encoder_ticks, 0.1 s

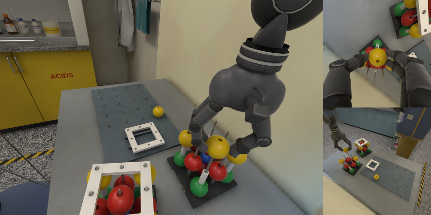R joints 123 42 -129 88 -75 24 -10, 845 -415 224, 1 0 -100, -77 64 0, 42, tips 0 -33 176, 15 31 178, -15 32 178. Torso joints 689. Base. Camera 628 -567 471, 34 74 -59, 93 -35 9
3445,2527,582,3048,1193,2318,1938,42,0,-33,176,15,31,178,-15,32,178,689,0,0,2048

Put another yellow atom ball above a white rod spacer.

3436,2531,583,3051,1200,2310,1942,27,0,-24,174,15,26,177,-15,24,177,689,0,0,2048
